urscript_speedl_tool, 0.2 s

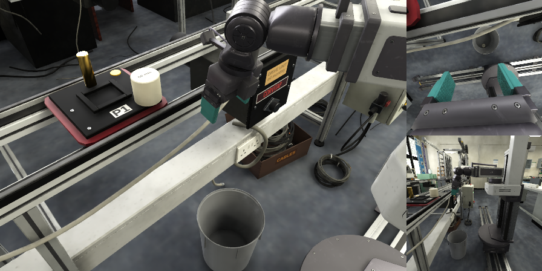R 48 381 501, -13 98 16, 74 -1 67, 86. Camera 1206, 0 69 73, 100 0 0

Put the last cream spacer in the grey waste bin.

speedl(in_tool([0.046, -0.170, -0.024, -0.01, 0.62, 0.01]), a=5)
rq_move(0)
